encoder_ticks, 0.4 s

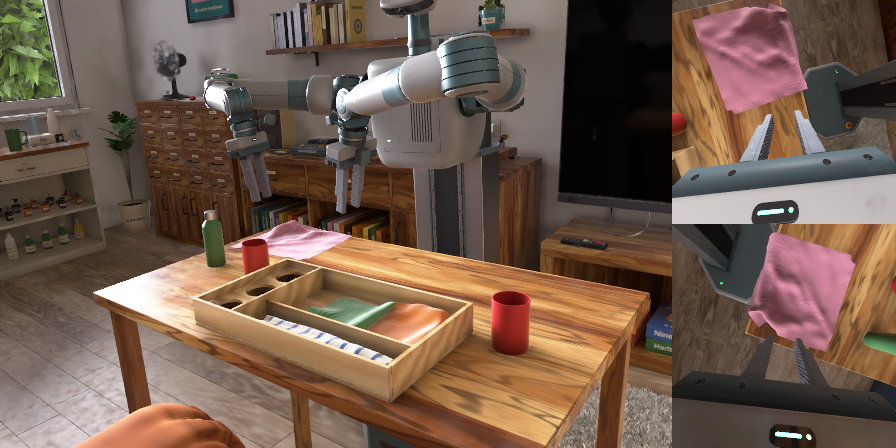R joints 106 71 -105 135 -80 81 -39, 408 -342 114, -5 17 -98, 98 21 -1, 40. L joints 100 21 -100 131 93 -63 14, 376 -58 112, -10 -22 -97, -99 10 8, 40. Torso joints 601. Base. Camera 1425 802 460, -73 -63 -28, -64 77 -6
3253,2854,856,3582,1137,2965,1600,40,3182,2282,912,3538,3108,1327,2203,40,601,0,0,2048

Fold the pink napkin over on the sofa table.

3202,2784,828,3624,1016,2954,1787,40,3182,2145,865,3459,3069,1286,2348,40,601,0,0,2048
